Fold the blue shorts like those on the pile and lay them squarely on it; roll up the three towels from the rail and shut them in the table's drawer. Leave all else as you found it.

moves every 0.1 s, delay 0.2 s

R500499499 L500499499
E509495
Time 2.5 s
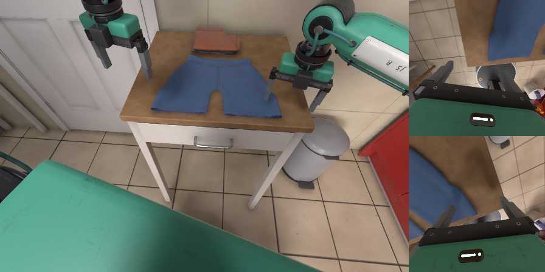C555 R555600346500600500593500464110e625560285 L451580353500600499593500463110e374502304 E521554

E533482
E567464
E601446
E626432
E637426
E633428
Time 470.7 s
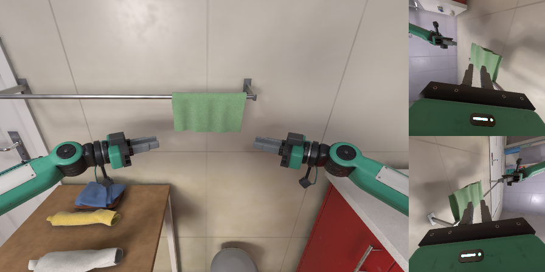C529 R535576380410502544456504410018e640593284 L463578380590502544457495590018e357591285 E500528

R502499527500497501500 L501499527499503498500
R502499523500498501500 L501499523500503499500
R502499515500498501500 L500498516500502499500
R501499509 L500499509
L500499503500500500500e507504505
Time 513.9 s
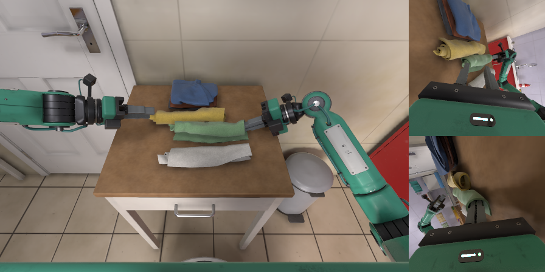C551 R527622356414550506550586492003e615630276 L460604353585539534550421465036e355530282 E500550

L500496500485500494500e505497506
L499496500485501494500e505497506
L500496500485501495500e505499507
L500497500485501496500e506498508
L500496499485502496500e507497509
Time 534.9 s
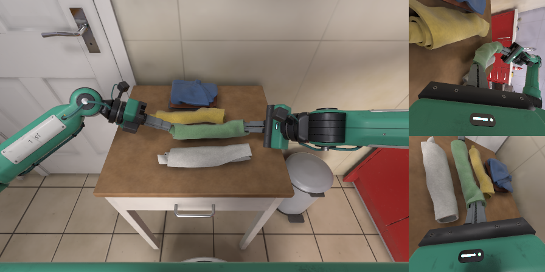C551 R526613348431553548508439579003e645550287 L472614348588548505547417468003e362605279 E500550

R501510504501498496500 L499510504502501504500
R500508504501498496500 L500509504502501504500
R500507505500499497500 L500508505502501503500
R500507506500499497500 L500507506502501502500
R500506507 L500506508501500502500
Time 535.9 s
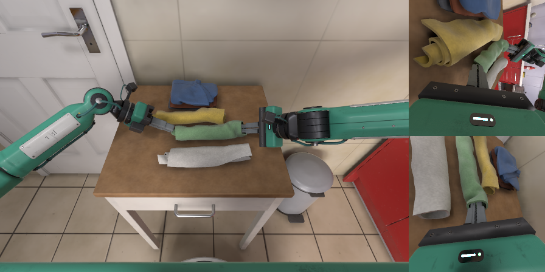C551 R526621355434559546498438578003e638545295 L473623355583555505553423464003e366607284 E500550

R500500501
hold
L499500499500500501500
hold
R500499500500500500510
R500499499499501500507
R500499499498502501500
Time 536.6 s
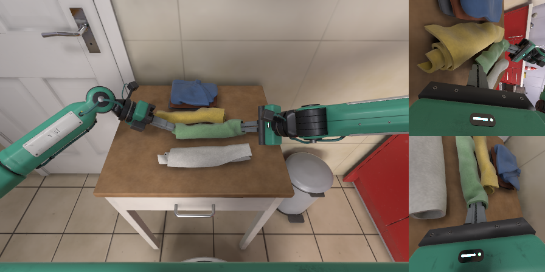C551 R526622356434560545498438578003e637544296 L473623356583556505553423464003e367607285 E500550

hold
R501500499
R502499499
R504498498
R507497497
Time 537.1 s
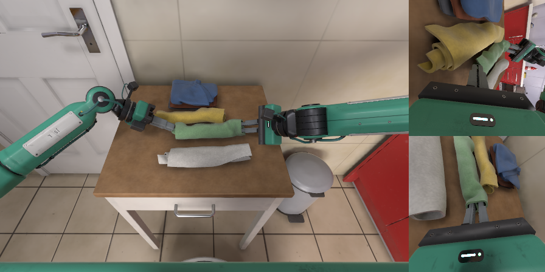C551 R527622356434560545500440580009e637544296 L472623356583556505553424464003e367607285 E500550

R510496497500501500497
R512495496
R514493495500500500500
R515492494500499500506
R516491494
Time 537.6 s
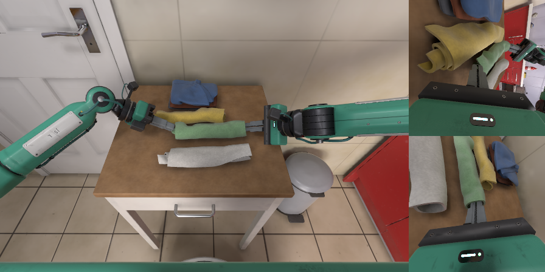C551 R531620355434560546501440580003e640540291 L472623356583556505553423464003e367607285 E500550

R515490495
R513489496
R508492497
hold
hold
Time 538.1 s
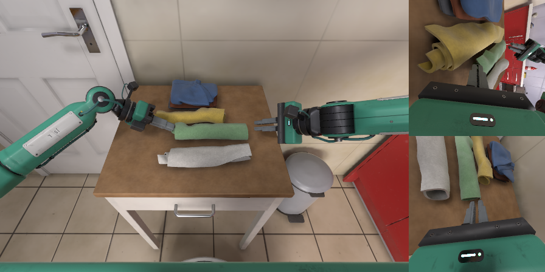C551 R539615353434560546500440580008e642532285 L472623356583556505553424464003e367607285 E500550

hold
hold
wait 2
R499500499
hold
hold
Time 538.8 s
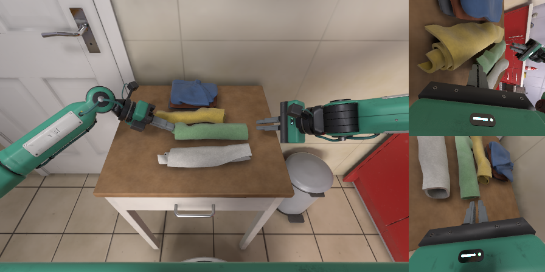C551 R539615353434560545500440580008e642532285 L472623356583556505553424464003e367607285 E500550

hold
L500497499498499500526
L500495499496497500500
L500494499
L500494499499499500500
L499495499
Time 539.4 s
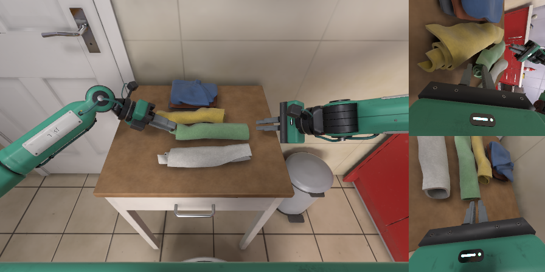C551 R539615353434560545500440580008e642532285 L473622356583556505554422468029e367606285 E500550

L497496499
L495497499
L492497498
L487496497
L482493497
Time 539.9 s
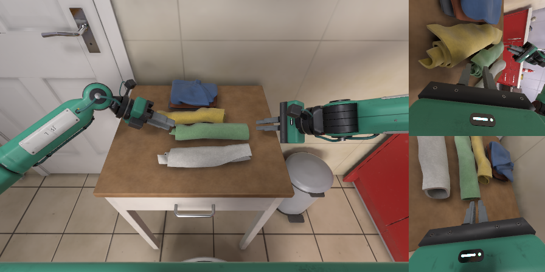C551 R539615353434560545500440580008e642532285 L471621356583556505554422468029e365605284 E500550

L479489496
L479487496
L486491497
hold
hold
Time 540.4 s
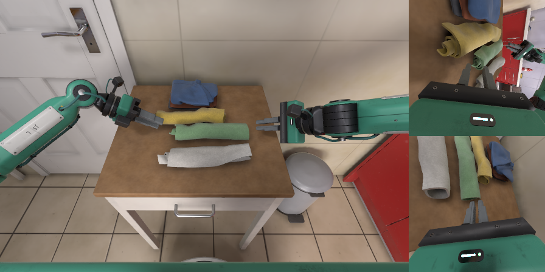C551 R539615353434560545500440580008e642532285 L461616355583556505554422468029e360601280 E500550

hold
hold
B499500500
B493501500
B480502500
B466502500
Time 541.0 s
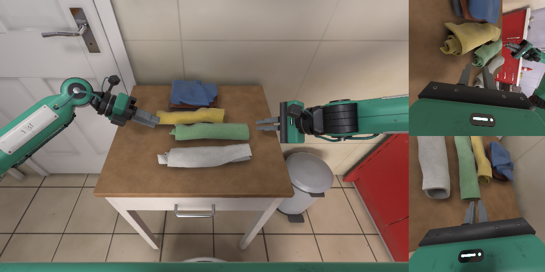C551 R539615353434560545500440580008e642532285 L461616355583556505554422468029e360601280 E500550

B453503500
B445504500
B440505500
B437505501
B438505501
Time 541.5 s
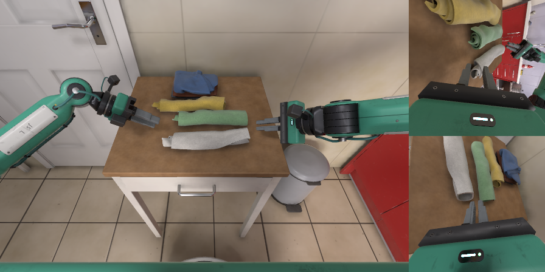C551 R539615353434560545500440580008e642532282 L461616354583556505554422468029e360601276 E500550

B444504500
B454503500
B466502500
B479501500
hold
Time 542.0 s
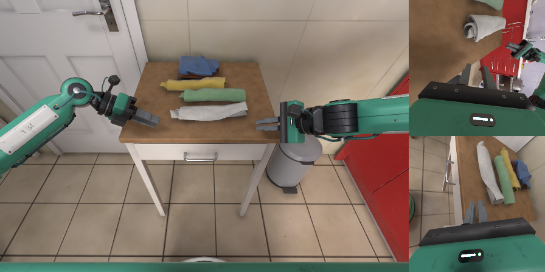C551 R539615354434560546500439580008e642532287 L461616355583556505554422468029e360602281 E500550

hold
hold
hold
hold
hold
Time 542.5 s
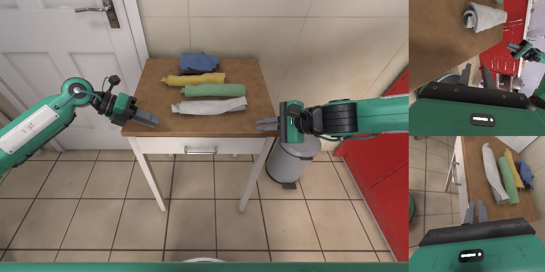C551 R539616353434560545500440580008e642532285 L461616355583556505554422469029e360602280 E500550

hold
R500497499499501501518 L499497499499499500535
R501494498497503502500 L498494497498498500500
R502489496495506503500 L496488496496495500500
R502485495493509504500 L494484495493493500500
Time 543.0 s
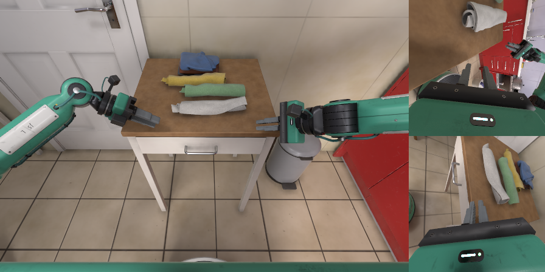C551 R539615353434560545501440580018e642532285 L461616354583556505554422469039e360601280 E500550

R503481495491511505500 L493480494491492499500
R503480495490512506500e502489490 L492479494491491499500
R503478495490512507500e505492487 L491477493490490499500
R504477494490512508500e505493486 L491476493490490499500
R504478494490512508500e504492487 L493477493490491499500
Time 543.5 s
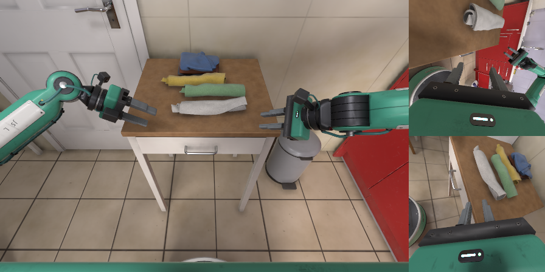C551 R541606351437561548522454586026e644526279 L458607352582556509557418489064e355595277 E500550

R503478495490511507500e505494487 L493477494490490499500
R503477495491511507500e504495487 L493477494490490498500
R504477495491511508500e506500486 L492477493491490498500
R504476495492511509500e509508485 L493476493491490498500
R504477495492510508500e511514486 L493476494490490498500
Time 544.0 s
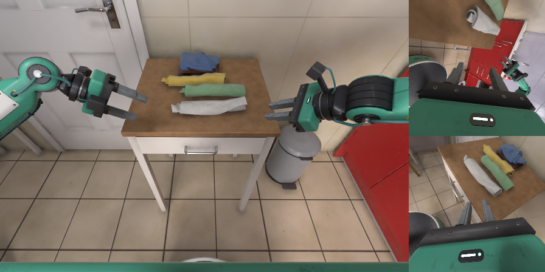C551 R543594348439561551545474585026e647524271 L453595349582556513554417514064e350588273 E500550

R504477495492510508500e511516487 L494477494490491498500
R504477495492510509500e509515488 L494477494491491498500
R504478496493509508500e508515490 L495479494492491498500
R503481496495507507500e507514492 L495481494493492498500
R502486497496505505500e505511495 L496487496494495499500
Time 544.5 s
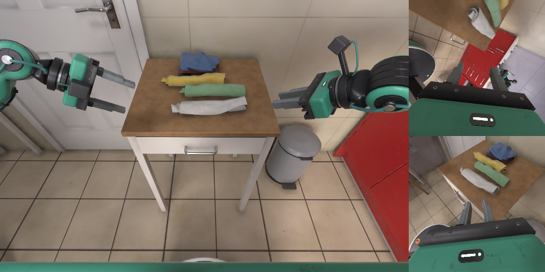C551 R545584347440560553562493578026e652530264 L450584347581556518548420535064e348582271 E500550

R502491498498503503500e502507498 L498492497497497499500
Re501505500 L499496499
hold
L500499499500500500500
hold
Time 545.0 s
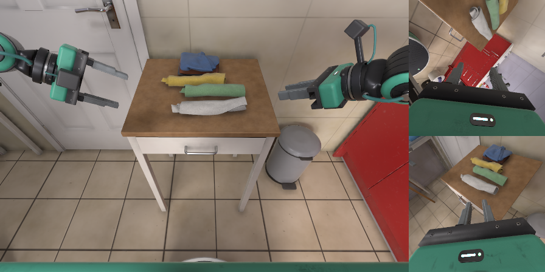C551 R546578346440559554568503573026e654535261 L449578346580556520543422546064e346579270 E500550

R500499499500501500500
hold
R500499499500500500500
hold
hold
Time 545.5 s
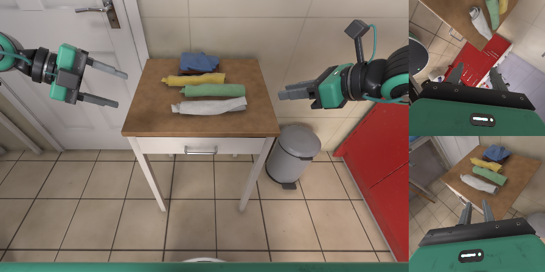C551 R546578346440559554568503573026e654536261 L449578346580556520542422546064e346579270 E500550

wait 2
R499499499
R497499498498501502500
R492497496496501506500
R487496494493502510500
R482494493489503514500
R477492491485504518500
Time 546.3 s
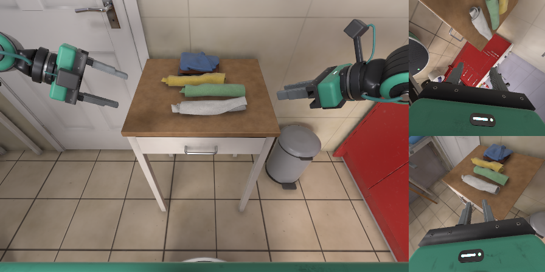C551 R544577345437558552569510572026e654535263 L449578346580556520542422546064e346579270 E500550

R473489490482505521500e493493513
R469486489478507525500e493492514
R466483489474508528500e492494517
R465481490469509531500e491498520
R466477492465510533500e490498521
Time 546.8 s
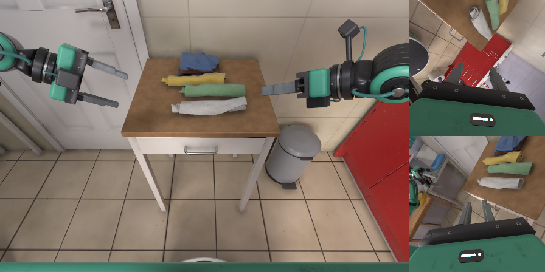C551 R532573341424549544565550557026e652533267 L449578346580556520543422546064e346579270 E500550

R467476495462511534500
R468474498457512536500
R470476502454513537500
R474478507451514537500
R478482512449515537500
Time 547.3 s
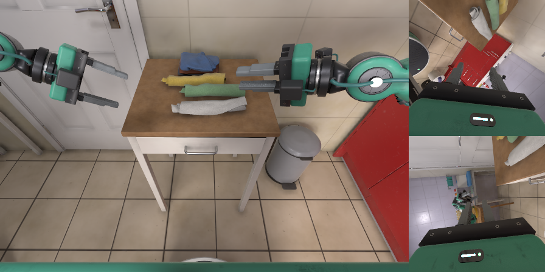C551 R513560338409521536517597485026e645531280 L449578346580556520543422546064e346579270 E500550

R482488517446516538500
R486497521445517537500
R489506522444518536500e481510528
R492515521444520535500e480509527
R494524519444522534500e479511527
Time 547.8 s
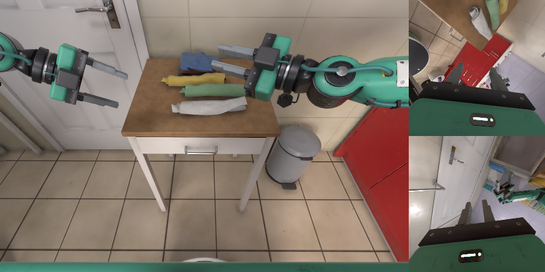C551 R503554346413504550456543421026e638533292 L449578346580556520543422546064e346579270 E500550

R497533515445523531500e480513525
R499540509448525528500e478514525
R501546501450526525500e478515523
R501549493453527522500e478514522
R503549487456527518500e479514519
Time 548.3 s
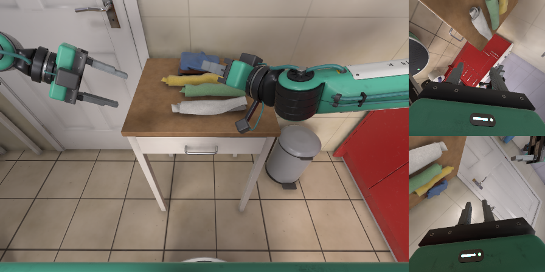C551 R500569355434522572435436459026e628539305 L449578346580556520542422546064e346579270 E500550

R504547480459527514500e481513517
R505545475462527511500
R505540471466526508500
R506535469471523504500
R507529469474521502500
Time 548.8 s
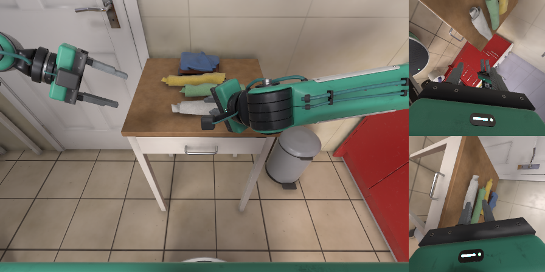C551 R501594348457561566462421548026e618547314 L449578345580556520542422546064e346579270 E500550

R507524470477519500500
R506519473481516499500
R506514476486513498500
R505510481489510498500
R504506486492507499500
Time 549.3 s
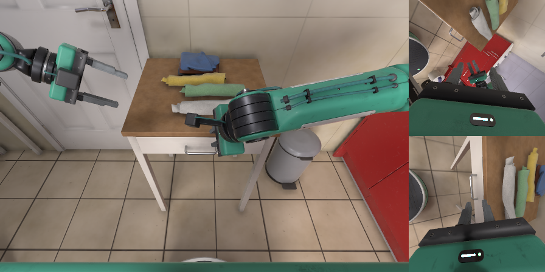C551 R505609333476586546490451587026e610553320 L449578345581556520542422546064e346579270 E500550

R502503492495504499500
R502501496
hold
hold
hold
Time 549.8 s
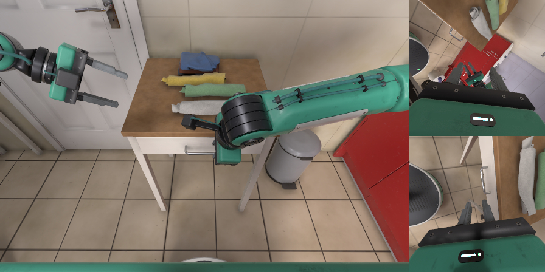C551 R506612327483591537500463593026e607554321 L449578345581556520542422546064e346579270 E500550

hold
hold
hold
R502499499
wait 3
R499503501501500500497
R498507504
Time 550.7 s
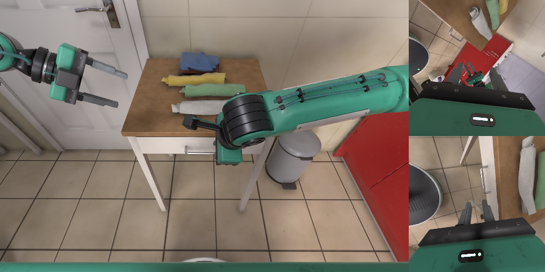C551 R506612327483591537499463593026e608554321 L449578345581556520542422546064e346579270 E500550

R495513507501501500500
R493518511501501499500
R492522514502501499500
R491523515503500499500
R492525515503500499500
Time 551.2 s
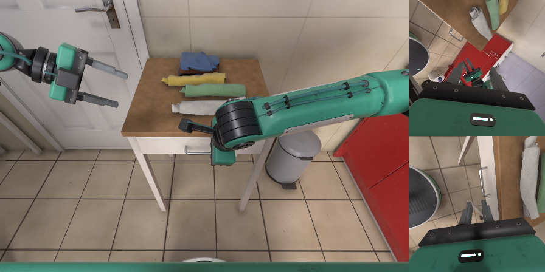C551 R504619331484591538500461592023e605557322 L449578346580556520542422546064e346579270 E500550

R492524515502501499500
R493524516502501499500
R493524516502501498500
R494523514
R495520512501501498500
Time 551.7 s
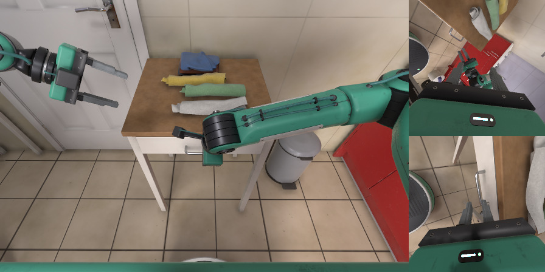C551 R499632339487590542500458591023e599565325 L449578345581556520542422546064e346579270 E500550

R497515509
R499509506
R500503502501500500500
R500500500
hold
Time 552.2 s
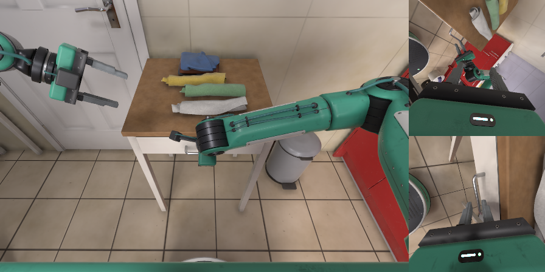C551 R497641345490590543500456590023e594571326 L449578345581556520542422546064e346579270 E500550

hold
hold
R501501500
R501503501
R500504501
R500504502
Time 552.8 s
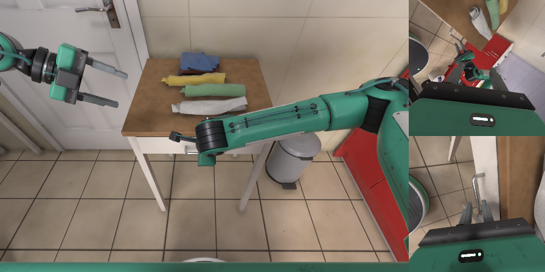C551 R497642345490589544500456590023e594571326 L449578345581556520542422546064e346579270 E500550

R500504502
R500505502
R500505501
R500505502
R500504502
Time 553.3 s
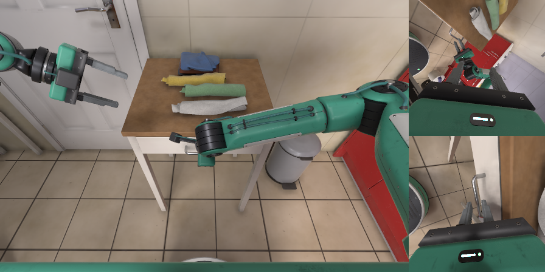C551 R496644346490589544500456590023e593573326 L449578345581556520542422546064e346579270 E500550

R501504502
R501504501
R501505502
R500505502
R500504502
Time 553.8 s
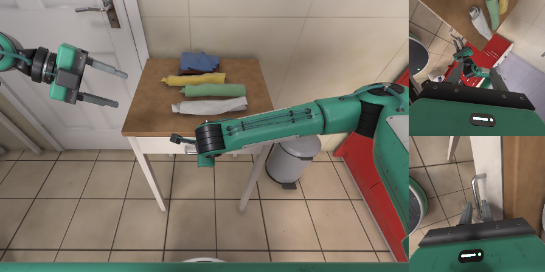C551 R496647348490589544500456590023e592575326 L449578345581556520542422546064e346579270 E500550

R500504501
R500504501
R500503501
hold
hold
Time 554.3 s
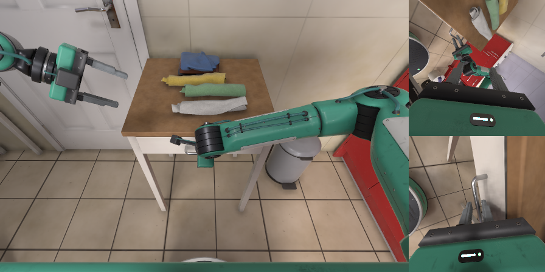C551 R496650349490589544500456590023e592576326 L449578345581556520542422546064e346579270 E500550

hold
R501499500500500500477
hold
hold
hold
hold
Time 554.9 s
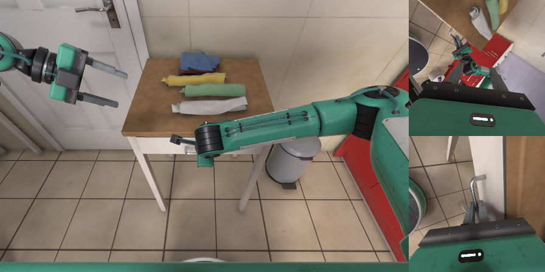C551 R496650349490589544499456590010e592576326 L449578345581556520542422546064e346579270 E500550

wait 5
R501500497
R501499495
R501499491499501501500e500499500
R501499488498501501500
R501499484497501501500
R500499480497501500500
R500500477496501500500
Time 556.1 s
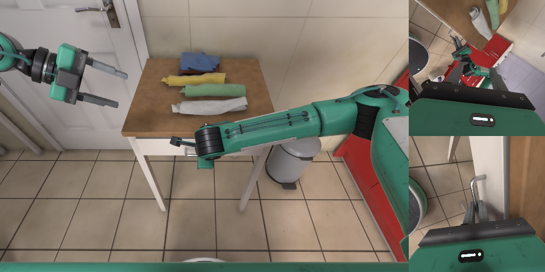C551 R496650347490590543499457590010e592576326 L449578345581556520542422546064e346579269 E500550

R500500474496500501500
R500500471496500501500
R500500471495500501500
R500500471495501501500e499502500
R500500471495501501500
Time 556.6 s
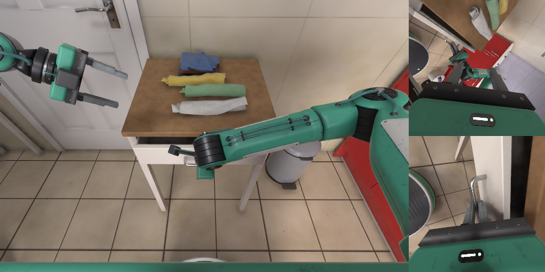C551 R496650336490592539499461592010e592577325 L449578345581556520542422546064e346579269 E500550

R500500471495501501500
R500500470495500501500
R500500470495500501500
R500500470495501501500
R500500471495501501500
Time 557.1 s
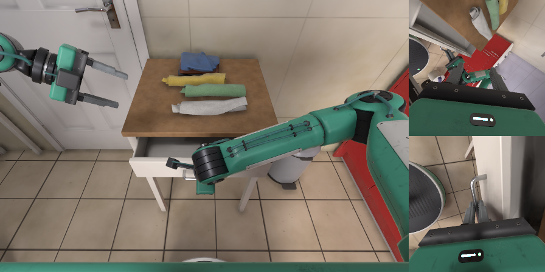C551 R496650322490594531499468595010e591580325 L449578345581556520542422546064e346579269 E500550

R500500472496501501500
R500500475496501501500
R500500476496501501500
R500500480496500501500
R500500483e497502500
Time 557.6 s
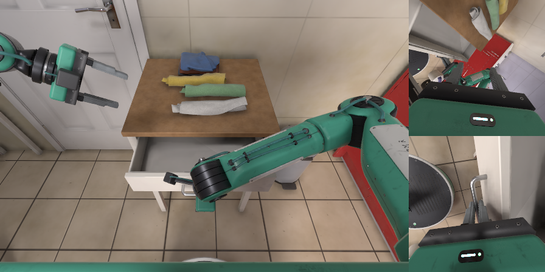C551 R496650310490596526499474596010e589583325 L449578345581556520542422546064e346579269 E500550

R500500489
hold
hold
R500500497499501500500
R500500494498501500500
R500500492
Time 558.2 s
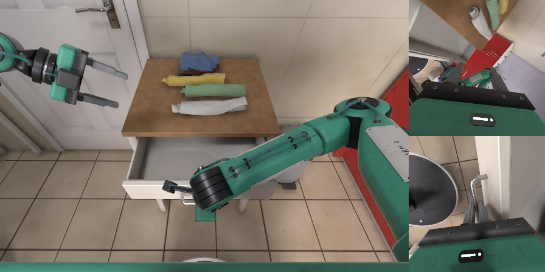C551 R496650304490597523499476597010e587583325 L449578345581556520542422546064e346579270 E500550

R500500491498501501500
R500500491498501501500
R500500491498501501500
R500500490498501501500
R500500490497501501500
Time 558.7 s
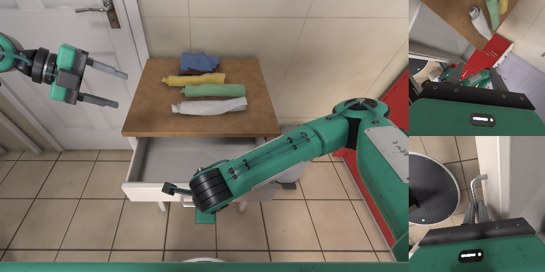C551 R496650302490597522499478598010e587584325 L449578345581556520542422546064e346579270 E500550

R500500490
R500500491498501501500
R500500491498501501500
R500500491497501501500
R500500490
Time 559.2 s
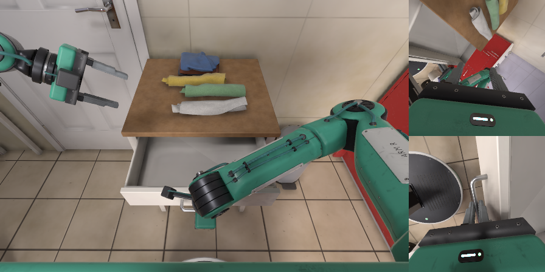C551 R496650299490598519499480598010e586585325 L449578345581556520542422546064e346579269 E500550

R500500490498501501500
R500500491498501501500
R500500491
R500501491498501501500
R500501490497501501500
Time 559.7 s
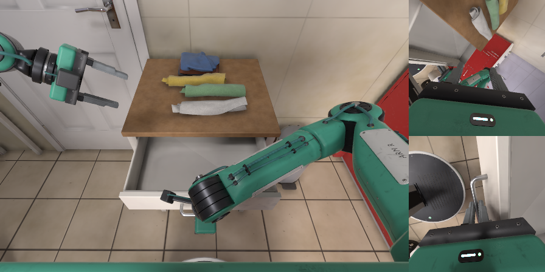C551 R496650295490598517499483599010e585587325 L449578345581556520542422546064e346579270 E500550

R500501490
R500500491498501501500
R500500491498501501500
R500500491497501501500
R500500490
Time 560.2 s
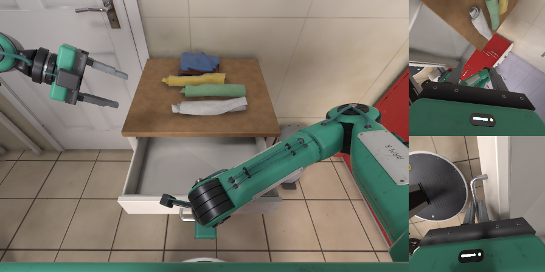C551 R496650292490598515499485599010e585588325 L449578345581556520542422546064e346579270 E500550

R500500491498501501500
R500501491498501501500
R500501490
R500501490497501501500
R500501490
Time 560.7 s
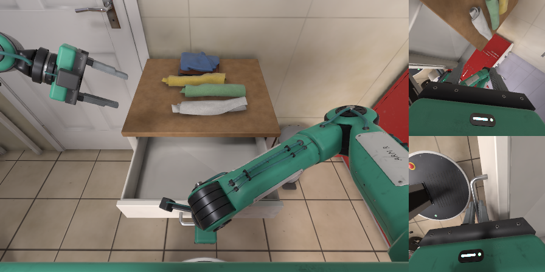C551 R496650288490599512499488599010e584589324 L449578345581556520542422546064e346579270 E500550

R500500491
R500500491498501501500
R500500491
R500500491497501501500
R500500491
